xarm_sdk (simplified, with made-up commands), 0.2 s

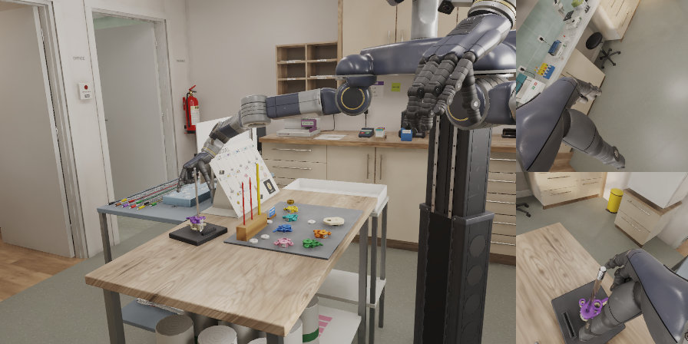R 480 -614 180, 12 39 -91, 94 -34 -2, 71, tips 15 -12 123, 15 105 124, 6 43 74, -10 40 66, -21 39 60. L 363 379 499, 0 0 -100, -100 0 0, 96, tips 15 12 123, 21 -106 124, 4 -106 125, -13 -107 122, -28 -104 102. Base. Camera 831 805 565, -38 -90 -23, -92 40 -4
right.set_servo_cartesian([479.8, -614.1, 179.9, -178.5, -24.3, 69.6])
right.set_gripper_position(631)
right.move_thumb(14.9, -11.9, 123.1)
right.move_index(15.0, 105.3, 123.6)
right.move_middle(6.2, 43.4, 74.2)
right.move_ring(-9.6, 40.4, 65.7)
right.move_little(-21.0, 38.8, 59.6)
left.set_servo_cartesian([363.5, 378.8, 499.0, -180.0, -0.1, -90.0])
left.set_gripper_position(850)
left.move_thumb(15.1, 12.0, 123.1)
left.move_index(21.1, -105.7, 124.2)
left.move_middle(4.0, -106.2, 125.3)
left.move_ring(-12.5, -106.9, 121.6)
left.move_little(-28.1, -104.4, 102.2)
base.move(0.0, 0.0, 0.0)

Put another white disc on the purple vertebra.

right.set_servo_cartesian([455.3, -632.1, 176.6, -178.8, -24.2, 72.0])
right.set_gripper_position(478)
right.move_thumb(14.9, -0.8, 124.1)
right.move_index(15.0, 88.4, 122.2)
right.move_middle(6.2, 43.0, 74.2)
right.move_ring(-9.7, 40.4, 65.7)
right.move_little(-20.7, 38.8, 59.6)
left.set_servo_cartesian([363.5, 379.0, 499.0, -179.9, -0.1, -90.0])
base.move(-0.2, 0.1, 0.0)
